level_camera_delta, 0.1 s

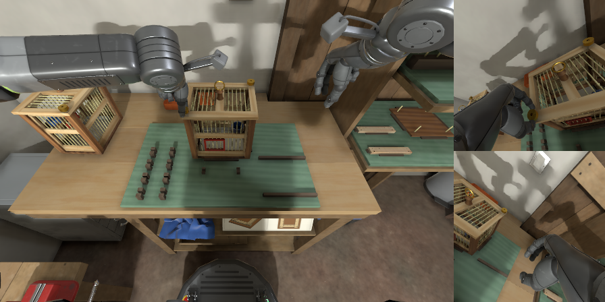R 230 268 377, 0 100 0, 0 0 100, 30, tips 15 24 125, 24 69 125, 6 69 125, -10 40 66, -21 39 60. L -120 336 417, 0 100 4, 26 4 -96, 9, tips 8 -29 124, 22 -61 126, 7 -45 70, -10 -41 62, -21 -41 56. Base. Head 0 50. Camera 1396, 0 79 62, 100 0 0

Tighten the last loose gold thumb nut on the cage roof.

R500500500500500500501t500500500i500500500m500501500r500500500l500500500 L500500500500500500491t501483497i500514495m500500499r500500499l500500500
